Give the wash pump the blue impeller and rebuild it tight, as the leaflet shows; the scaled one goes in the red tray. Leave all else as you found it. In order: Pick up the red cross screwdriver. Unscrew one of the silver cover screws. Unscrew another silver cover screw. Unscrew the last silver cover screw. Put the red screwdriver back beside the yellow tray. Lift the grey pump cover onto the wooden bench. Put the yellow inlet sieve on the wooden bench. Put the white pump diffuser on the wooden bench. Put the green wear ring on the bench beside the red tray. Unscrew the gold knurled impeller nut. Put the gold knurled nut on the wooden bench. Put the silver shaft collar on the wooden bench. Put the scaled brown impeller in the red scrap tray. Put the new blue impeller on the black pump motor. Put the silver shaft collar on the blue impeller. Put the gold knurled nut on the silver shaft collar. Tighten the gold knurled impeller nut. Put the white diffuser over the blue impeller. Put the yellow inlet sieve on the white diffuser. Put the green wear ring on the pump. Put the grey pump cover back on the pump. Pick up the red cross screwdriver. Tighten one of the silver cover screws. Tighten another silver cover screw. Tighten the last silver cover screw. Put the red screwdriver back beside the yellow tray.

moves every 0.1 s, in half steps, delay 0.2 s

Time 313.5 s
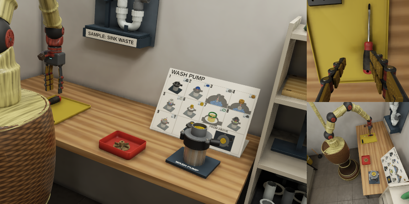C521 R389640639501600499411501546054e390494566

R496496502
hold
hold
hold
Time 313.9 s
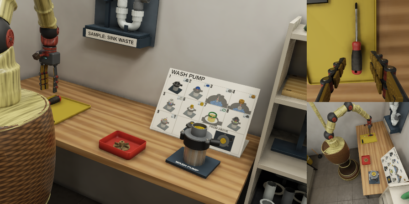C521 R384641642500600499411500546054e387497568

hold
R502496497
R505494496
hold
R502496497
